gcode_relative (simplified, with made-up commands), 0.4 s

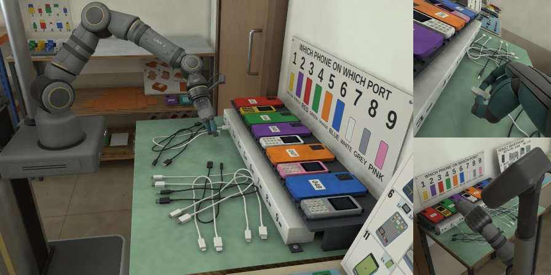R 540 -160 50, 37 -7 -93, -18 -98 0, 3, tips 12 27 91, 16 47 92, 6 37 55. Base. Camera 377 -1024 502, 14 88 -46, 99 -14 1

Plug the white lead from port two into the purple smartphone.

G91 G1 X0.0 Y0.0 Z-29.4 A0.0 B0.0 C0.0 S0.2
